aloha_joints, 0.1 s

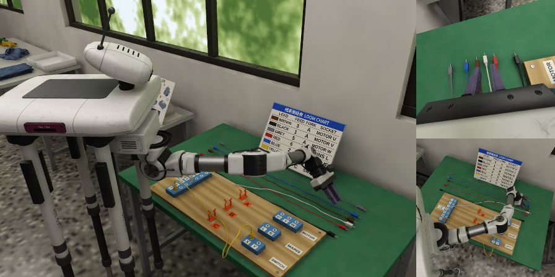R joints 8 96 -114 68 -120 79 107, 944 142 104, 54 -44 -71, -63 -78 0, 21. Torso joints 674. Base. Camera 608 -1119 1080, -13 87 -48, 99 12 -5
[0.147, 1.670, -1.989, 1.181, -2.100, 1.384, 1.866, 0.19, 0.674, 0.000, 0.000, 0.000]

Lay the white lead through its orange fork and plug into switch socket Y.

[0.136, 1.623, -2.008, 1.117, -2.127, 1.335, 1.864, 0.19, 0.674, 0.000, 0.000, 0.000]
